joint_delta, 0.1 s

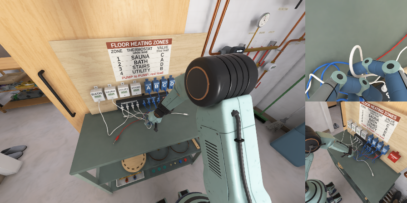R joints 0 23 117 56 22 -96, 492 82 73, 30 31 -90, 63 65 44, 11, tips 0 28 100, 5 -3 131, -6 -2 131. Torso joints 277. Base. Camera 53 186 684, 72 -21 -66, -29 -96 0

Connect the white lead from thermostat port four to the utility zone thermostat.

R510474482418559537503t500500501i487498491m512499492 B500500500
